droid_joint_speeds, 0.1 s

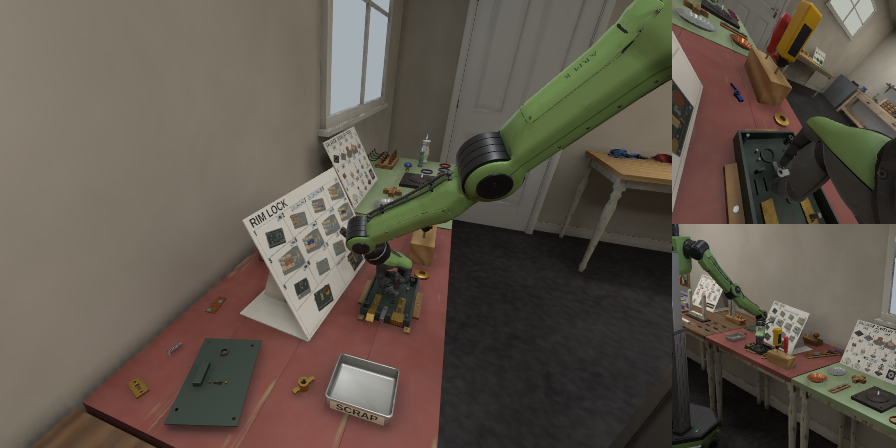R joints 22 26 26 -83 141, 289 -488 28, -5 -1 -100, -93 -37 6, 10, tips 15 30 124, 15 65 126, 7 43 68, -10 42 60. Torso joints 896. Base. Camera 511 164 550, -9 -89 -45, -100 9 3

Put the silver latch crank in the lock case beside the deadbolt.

[-0.13, 0.02, 0.40, -0.35, 0.02, 0.90, 0.000, 0.000, 0.000, 0.000, 0.000, 0.000, 0.000, 0.000, 0.000, -0.008, 0.001, 0.012, 0.000, 0.000, 0.000, 0.00]
